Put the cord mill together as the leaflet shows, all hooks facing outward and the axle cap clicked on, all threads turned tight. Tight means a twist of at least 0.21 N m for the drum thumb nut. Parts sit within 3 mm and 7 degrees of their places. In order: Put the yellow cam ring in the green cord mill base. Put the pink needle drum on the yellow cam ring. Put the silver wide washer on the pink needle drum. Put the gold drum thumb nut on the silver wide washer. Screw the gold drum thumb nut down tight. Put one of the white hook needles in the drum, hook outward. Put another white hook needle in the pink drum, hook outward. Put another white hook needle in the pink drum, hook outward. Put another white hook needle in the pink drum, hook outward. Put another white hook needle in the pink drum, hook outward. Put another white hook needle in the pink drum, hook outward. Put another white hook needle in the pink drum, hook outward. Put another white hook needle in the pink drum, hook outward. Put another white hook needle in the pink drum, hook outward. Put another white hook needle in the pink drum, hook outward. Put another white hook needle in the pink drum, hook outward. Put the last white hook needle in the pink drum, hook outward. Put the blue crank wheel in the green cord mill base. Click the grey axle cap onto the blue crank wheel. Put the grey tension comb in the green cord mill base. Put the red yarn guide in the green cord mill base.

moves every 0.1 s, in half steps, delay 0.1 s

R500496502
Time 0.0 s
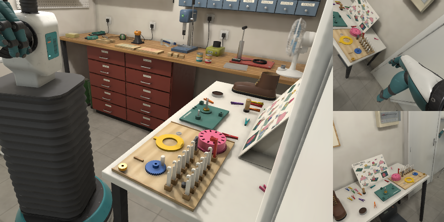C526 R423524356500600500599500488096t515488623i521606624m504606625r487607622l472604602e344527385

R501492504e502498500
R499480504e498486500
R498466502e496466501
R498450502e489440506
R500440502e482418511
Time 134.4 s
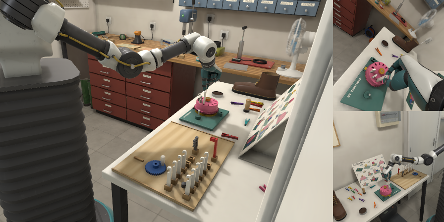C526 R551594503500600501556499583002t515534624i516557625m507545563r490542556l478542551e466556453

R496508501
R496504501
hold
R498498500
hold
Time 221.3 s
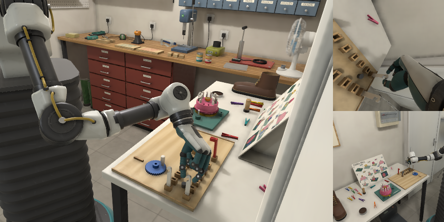C526 R521611373475587457587501451006t515532625i515563626m506544574r490540566l478540559e437575375

R498498502t500505500i501495500
Rt500502500i500498500
Rt501507497i501493497m500500499r500500499
Rt502513495i502487495m500500497r500500497l501500498
Rt502518493i503483493
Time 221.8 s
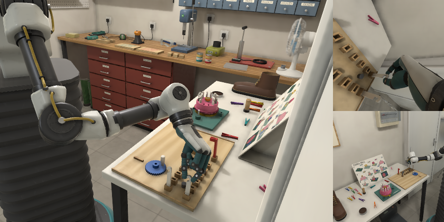C526 R521611373475587457587501451001t515535625i516560625m506544574r490540566l478540559e437575375

Rm500500497r500500497l501500497
Rm500500497r500500497
Ri502484494m500500497l501500498
R501498504m500500497r500500497l500500498
hold
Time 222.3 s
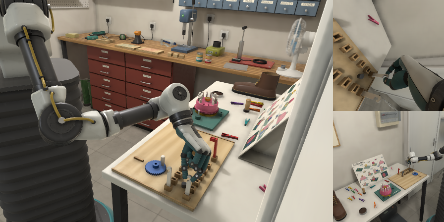C526 R521611373475587457587501451000t515536624i516559625m506544569r490540562l479540556e437575375

Rm500500497r500501497l500500498
hold
Rm500500497r500501497l500501498
R500496500
R500486500m500501498r500501498l500501498
R498472502
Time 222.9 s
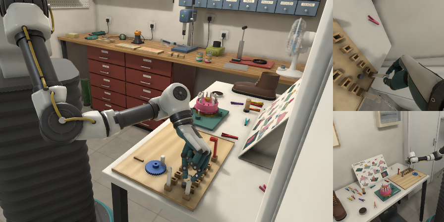C526 R521610373475587457587501451000t515536624i516559625m506544564r490541557l478541552e438575375

R498448502
R501434508500498500500m500500499r500502499l500501499
R513438538500484502500
R524458577503468504500
R533476604505456505500
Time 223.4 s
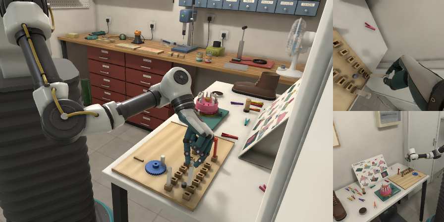C526 R524598379479587456592503461001t515536624i516559625m507545563r490543556l478542551e442574376

R536484609505452503500
R538486609505452503500
R535488607505452503500
R535488607505452505500
R535490607505452505500
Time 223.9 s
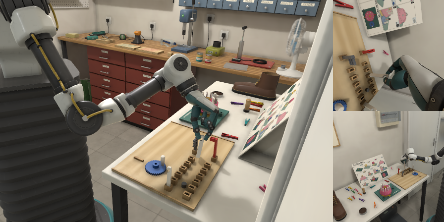C526 R534596406494588453600507501001t515536624i516559625m507545563r490543556l478542550e446581399

R536486609505450503500
R535488605507452503500
R529488594507456503500
R524490579505464503500
R516492556502474502500
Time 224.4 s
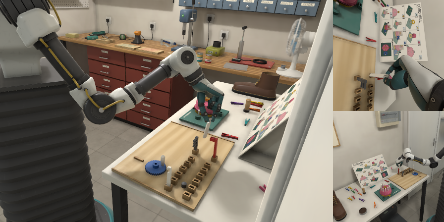C526 R543594431508590457592510539001t515536624i516559625m507545563r490543556l478542550e451581417

R511492537502482500500
R503494516
R499496506
hold
hold
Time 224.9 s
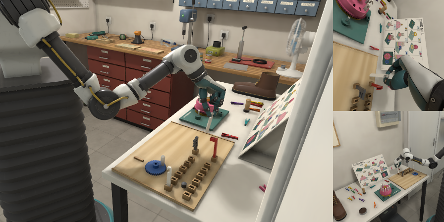C526 R545593435511591459588510546001t515536624i516559625m507545563r490543556l478542550e452580420

hold
hold
hold
R496496499
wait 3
B500500501
B502502511
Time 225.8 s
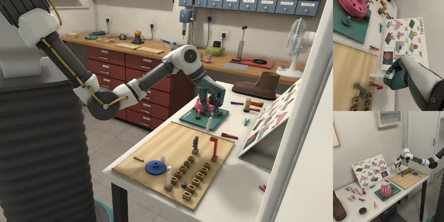C526 R545593435511591459588510546001t515536624i516559625m507545563r490543556l478542550e452580420

B506504528
Rt503517494 B511506546
B513508557
B513508557
B511507549
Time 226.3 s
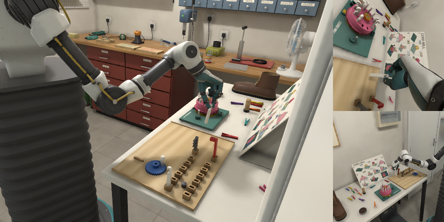C526 R548593462517591461581510557001t516536624i516559625m507545563r490543556l478542550e459580437

B507504532
hold
hold
hold
R498496502
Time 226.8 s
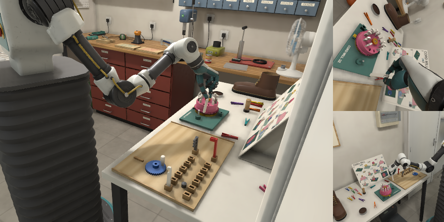C526 R548593477520591462577510563001t516536624i516559625m507545563r490543556l478542550e461580442

hold
hold
hold
hold
hold
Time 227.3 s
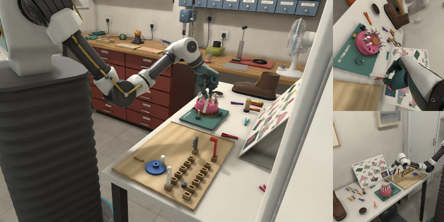C526 R548593478519590462577510563001t516536624i516559625m507545563r490543556l478542550e461580443

R497494509500496498500
R498492521500492498500
R498490543501486496500
R498488559501480494500
R500486579500472490500
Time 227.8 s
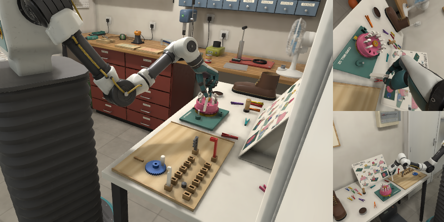C526 R549592483524590464573508568001t516536624i516559625m507545563r490543556l478542550e460579448

R501484587502468487500
R501488583502468489500
R500496567503474491500
R499508541501484494500
R497516519
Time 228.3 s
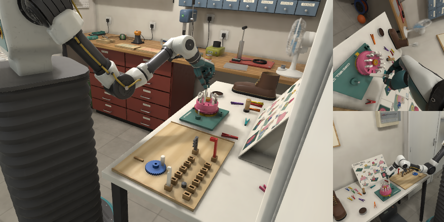C526 R550591502539588472554502584001t516536624i516559625m507545563r490543556l478542550e458577458

hold
R496502501
R498496498500498500500
hold
hold
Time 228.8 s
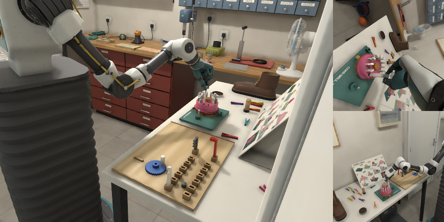C526 R550593503540588473553502585001t516536624i516559625m507545563r490543556l478542550e457578458

hold
R496502501502498498500
R494506501501496496500
R494510501
R496508503
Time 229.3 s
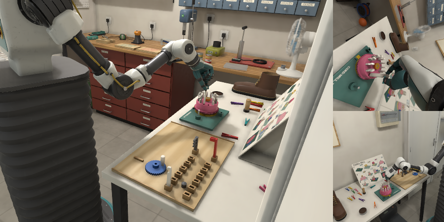C526 R550594503542587474551501586001t516536624i516559625m507545563r490543556l478542550e456579457

R496508501
R496506501
hold
hold
hold
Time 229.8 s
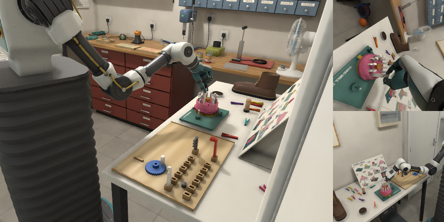C526 R550596504542587474551501586001t516536624i516559625m507545563r490543556l478542550e456579457

R498508500t501517494
R498524500
R496542499500498500500
R496546501500502500500
R491536506500522500500
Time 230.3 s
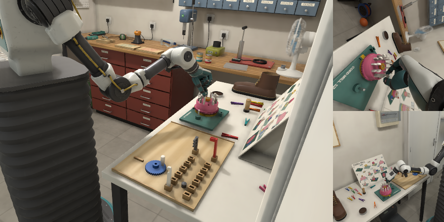C526 R550604503542587474551501586001t515536624i516559625m507545563r490543556l478542550e454581456

R486518515500544500500
R482504524500560498500
R484496525500564498500
R486494523500556498500
R491494516500542498500t502513496i502488496
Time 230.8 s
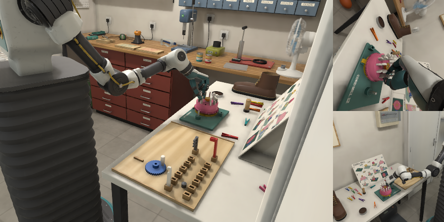C526 R547607507526587459583501555001t515536624i516559625m507545563r490543556l478542550e451576468

R495496507500524500500t501504499i501496499
R496498503t500499500i500501500
Rt500497500i500503500
Rt500495500i500505500
Rt500492500i499507500m500499505r500498504l501498504
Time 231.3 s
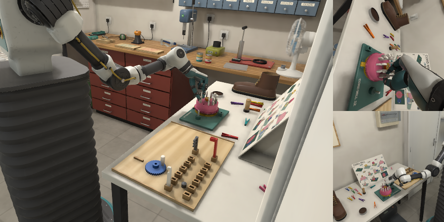C526 R546607508522587456589501546006t515533624i516562625m507545563r490543556l478542550e451574471

Rt500494500i499504500m500499504l500499503
Rm500499508r500498507l501498506
R498488498m500500504l500499503
R498476498m500501504l500500502
R496458491500502500500m500500502r500500502l500500502
